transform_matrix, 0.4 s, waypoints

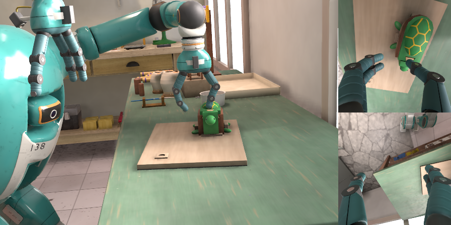R 358 -256 1019, 0 0 -100, 0 100 0, 126, tips 0 -75 146, 12 74 147, -12 74 147. L 526 132 883, -1 1 -100, 94 34 0, 48, tips 0 34 146, 12 -32 146, -12 -32 146. Base. Camera 779 -933 1122, -29 93 -23, 96 28 -8
right matrix: -1.000 0.001 -0.001 0.358 0.000 1.000 0.001 -0.256 0.001 0.001 -1.000 1.019; gripper: 0.126; thumb: 0.000 -0.075 0.146; index: 0.012 0.074 0.147; middle: -0.012 0.074 0.147
left matrix: -0.343 0.939 -0.005 0.526 0.939 0.343 0.009 0.132 0.010 -0.002 -1.000 0.883; gripper: 0.048; thumb: 0.000 0.034 0.146; index: 0.012 -0.032 0.146; middle: -0.012 -0.032 0.146
base: 0.000 0.000 0.000

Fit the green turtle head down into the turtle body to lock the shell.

right matrix: -1.000 0.001 0.000 0.357 0.001 1.000 0.001 -0.256 0.000 0.001 -1.000 1.019
left matrix: -0.343 0.939 -0.010 0.491 0.939 0.343 0.005 0.139 0.008 -0.007 -1.000 0.943; thumb: 0.000 0.034 0.145; index: 0.012 -0.033 0.146; middle: -0.012 -0.031 0.146
